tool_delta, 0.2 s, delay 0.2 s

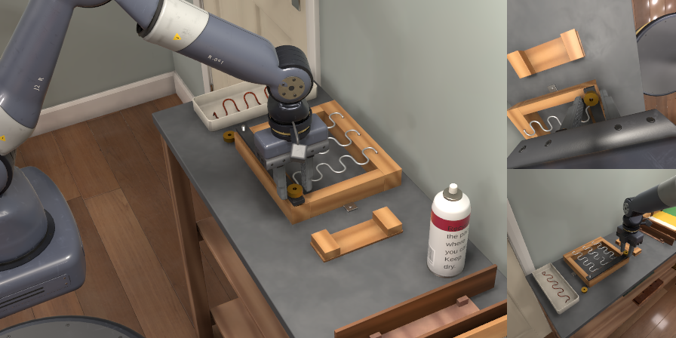R 3 917 1076, 1 100 0, -92 1 -40, 35. Camera 985, -4 63 78, 100 7 0

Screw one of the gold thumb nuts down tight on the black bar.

R500500500500500395478
